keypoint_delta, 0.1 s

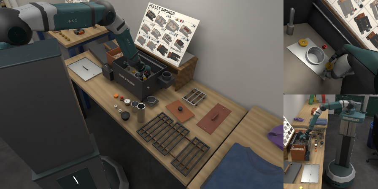R 27 823 986, -1 100 -1, 69 1 73, 20, tips 15 22 124, 15 72 125, 6 43 73. Base. Camera 1658, 1 70 71, 100 -1 0

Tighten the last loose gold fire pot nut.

R495498504504500503497500497t500500500i500500500m500500500 B500500500
